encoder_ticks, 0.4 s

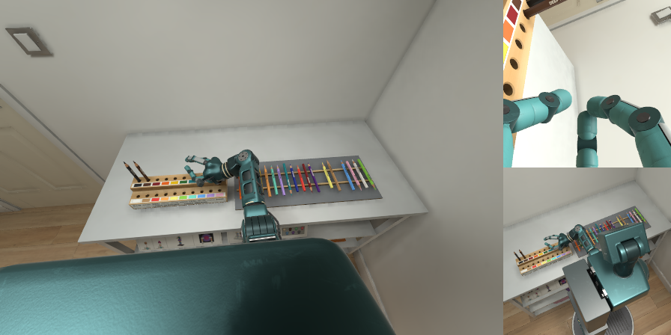R joints -92 39 55 63 -93 -27, -162 574 142, -86 51 -7, 35 69 63, 12, tips 0 -25 152, 8 4 153, -7 4 153. Torso joints 569. Base. Head 85 52. Camera 37 75 717, 5 61 -79, 100 -9 0
1000,2493,2670,2760,990,1741,12,0,-25,152,8,4,153,-7,4,153,569,0,0,2048,3015,2639

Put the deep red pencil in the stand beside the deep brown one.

1124,2610,2587,2483,858,1455,10,0,-25,152,7,4,153,-7,3,152,569,0,0,2048,3014,2639
